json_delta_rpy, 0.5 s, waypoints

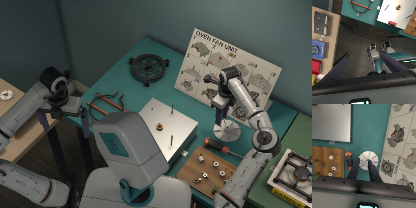R 570 -245 947, -1 0 -100, 88 -47 -1, 31. L 249 277 1184, 0 0 -100, 0 -100 0, 128. Base. Camera -548 -152 2419, 61 10 -79, 17 -99 1

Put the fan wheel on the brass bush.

{"right": {"position": {"x": 12.3, "y": -36.5, "z": -44.0}, "rotation": {"roll": -0.3, "pitch": -0.3, "yaw": 0.1}}, "left": {"position": {"x": 0.0, "y": -0.1, "z": -0.1}}}
